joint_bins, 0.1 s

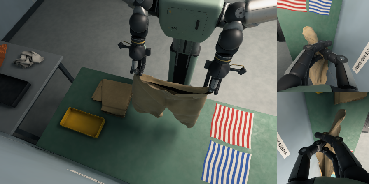R joints 147 35 -112 125 -73 22 -3, 481 -145 572, 38 0 -93, -93 -1 -38, 0, tips 0 0 142, 23 -12 140, 0 14 151, -23 -12 139. L joints 152 41 -118 127 -73 23 -8, 477 194 571, 37 1 -93, 93 1 37, 0, tips 0 -1 140, 23 14 139, 0 -14 150, -23 -2 142. Torso joints 914. Base. Camera 911 98 1280, -41 -25 -88, -35 93 -10

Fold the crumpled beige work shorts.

128 128 128 128 128 128 128 0 128 128 128 128 128 128 128 128 128 128 128 128 128 128 128 128 128 128 128 0 128 128 128 128 128 128 128 128 128 128 128 128 128 128 128 128
